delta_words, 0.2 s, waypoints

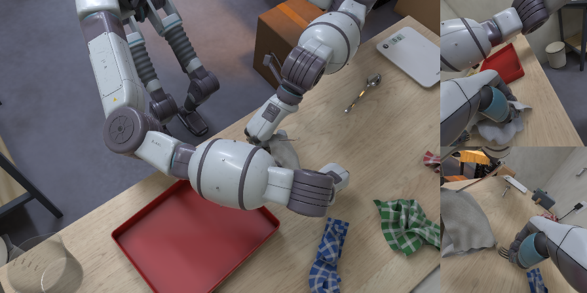R 257 920 387, 1 100 0, 79 -1 61, 0, tips 20 50 153, 30 59 152, 7 56 149. L 105 907 532, 0 100 -1, 64 0 77, 0, tips 19 -46 154, 30 -63 155, 5 -59 154. Base. Camera 1790, 0 87 50, 100 0 0

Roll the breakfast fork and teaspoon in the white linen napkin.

R left 1 down 29 near 4 tipaway 0t506534484i499484492m500501501 L right 2 down 2 near 3 ccw 1t506462483i499524489m502510494 B501500500
